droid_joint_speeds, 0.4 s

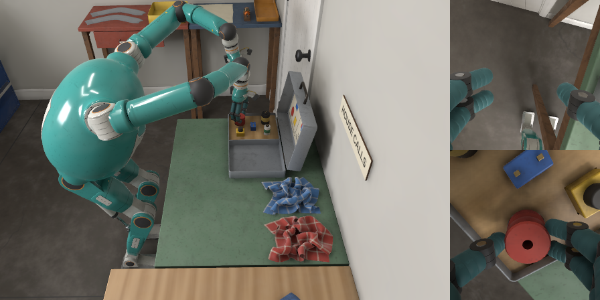R joints 135 29 -98 70 -67 78 7, 556 47 61, 0 -1 -100, -54 -84 1, 35, tips 0 -25 145, 12 26 147, -12 27 146. L joints 131 77 -91 103 -82 81 -28, 563 237 128, 20 3 -98, 15 -99 0, 60, tips 0 39 145, 12 -38 147, -12 -38 147. Torso joints 356. Base. Camera 461 -1264 1014, 1 75 -66, 100 -4 -2

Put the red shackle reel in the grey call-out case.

[-0.06, -0.02, -0.02, 0.00, -0.04, -0.06, 0.00, 0.85, 0.000, 0.000, 0.000, 0.000, 0.000, 0.000, 0.000, 0.000, 0.000, 0.00, -0.01, 0.00, -0.02, 0.00, 0.00, -0.01, 0.52, 0.000, 0.000, 0.000, 0.000, 0.000, 0.000, 0.000, 0.000, 0.000, 0.000, 0.000, 0.000, 0.000]
